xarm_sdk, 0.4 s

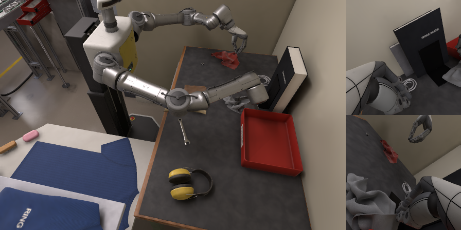R 839 -99 1020, 27 18 -95, 5 98 20, 0, tips 18 46 135, 23 58 137, 7 54 136, -11 51 131. L 733 187 1124, 10 -17 -98, -99 1 -10, 0, tips 18 -46 134, 26 -56 136, 7 -55 135, -11 -56 132. Base. Camera 554 -904 1820, -12 61 -78, 98 19 -1
right.set_servo_cartesian([839.4, -99.5, 1019.7, 168.3, 14.7, 174.0])
right.set_gripper_position(0)
right.move_thumb(17.7, 45.8, 134.8)
right.move_index(23.4, 57.7, 136.6)
right.move_middle(6.8, 54.0, 136.2)
right.move_ring(-11.3, 50.9, 131.5)
left.set_servo_cartesian([732.8, 187.0, 1123.6, -174.0, -9.9, -91.7])
left.set_gripper_position(0)
left.move_thumb(17.8, -46.1, 133.8)
left.move_index(25.8, -56.4, 135.6)
left.move_middle(6.9, -55.0, 134.9)
left.move_ring(-11.2, -55.6, 131.7)
base.move(0.0, 0.0, 0.0)

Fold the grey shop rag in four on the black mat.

right.set_servo_cartesian([829.4, -92.0, 1045.6, 169.5, 15.9, 173.9])
right.move_thumb(20.5, 70.5, 124.6)
right.move_index(21.8, 41.1, 130.2)
right.move_middle(5.9, 46.1, 131.9)
right.move_ring(-11.3, 51.5, 131.5)
left.set_servo_cartesian([732.9, 187.0, 1123.6, -173.9, -9.8, -91.7])
left.move_thumb(18.8, -49.9, 132.7)
left.move_index(25.4, -54.2, 134.8)
left.move_middle(6.9, -54.6, 134.7)
left.move_ring(-11.2, -55.7, 131.7)
